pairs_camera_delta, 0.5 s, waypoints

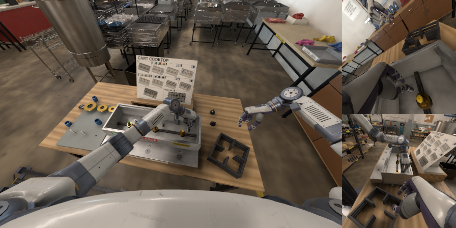R 389 66 598, -23 88 41, -89 -36 28, 17, tips 15 24 124, 15 70 125, 6 43 74, -10 40 66, -21 39 59. L 121 68 747, 7 62 78, -99 11 1, 1, tips 17 -38 124, 24 -56 126, 7 -52 125, -10 -43 56, -22 -42 50. Base. Head 0 52. Camera 1523, 0 -62 -79

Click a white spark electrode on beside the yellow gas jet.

R: position x=+0 y=+0 z=+0 grip=-1 thumb thumb_x=+0 thumb_y=+0 thumb_z=+0 index index_x=+0 index_y=-1 index_z=+0 middle middle_x=+0 middle_y=+0 middle_z=+0 ring ring_x=+0 ring_y=+0 ring_z=+0 little little_x=+0 little_y=+0 little_z=+0 | L: position x=+0 y=+9 z=+11 rotation rx=+0.0 ry=+0.0 rz=+0.1 grip=-1 thumb thumb_x=+0 thumb_y=-16 thumb_z=-6 index index_x=-4 index_y=+13 index_z=-5 middle middle_x=+0 middle_y=+3 middle_z=-1 ring ring_x=+0 ring_y=+1 ring_z=+0 little little_x=+1 little_y=+0 little_z=+0 | base forward=+0 left=+0 turn_left=+0.0
